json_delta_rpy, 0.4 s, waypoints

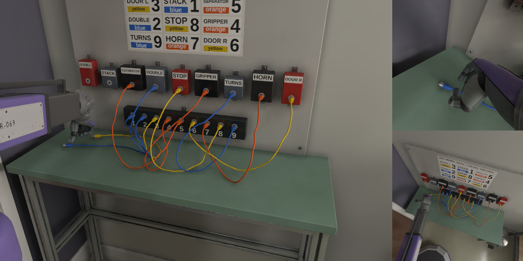R 638 443 829, -25 29 -92, 85 53 -6, 7, tips 17 29 104, 18 66 105, 7 36 86, -9 31 79, -18 32 70. Base. Camera -23 -525 1367, 76 49 -42, 53 -85 -1

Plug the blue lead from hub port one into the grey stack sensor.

{"arm": {"position": {"x": -13.4, "y": 17.7, "z": -30.4}, "rotation": {"roll": 0.1, "pitch": -0.5, "yaw": 2.8}, "thumb": {"thumb_x": 0.0, "thumb_y": -0.6, "thumb_z": 0.0}, "index": {"index_x": -0.4, "index_y": 0.4, "index_z": -0.8}, "middle": {"middle_x": 0.0, "middle_y": 0.1, "middle_z": 0.2}, "ring": {"ring_x": 0.0, "ring_y": 0.1, "ring_z": -1.1}, "little": {"little_x": 0.4, "little_y": 0.2, "little_z": 0.2}}, "base": {"forward": 0.0, "left": 0.1, "turn_left": 0.0}}
